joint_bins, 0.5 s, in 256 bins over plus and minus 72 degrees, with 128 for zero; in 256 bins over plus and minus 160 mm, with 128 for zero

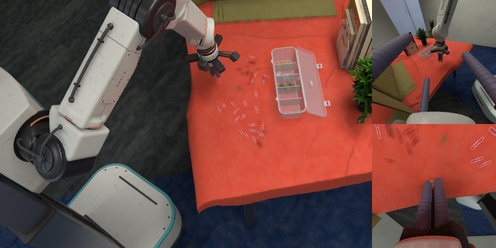R joints 127 8 10 99 -27 -29 -121, 635 -217 58, 13 -2 -99, -38 -93 -3, 9. L joints 123 37 30 83 61 -83 86, 665 104 351, -7 -99 -15, -100 7 1, 116. Torso joints 718. Camera 54 -769 1117, 29 42 -86, 60 -78 -18

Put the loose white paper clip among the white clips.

139 113 108 143 117 177 135 12 128 128 128 127 128 128 128 255 128
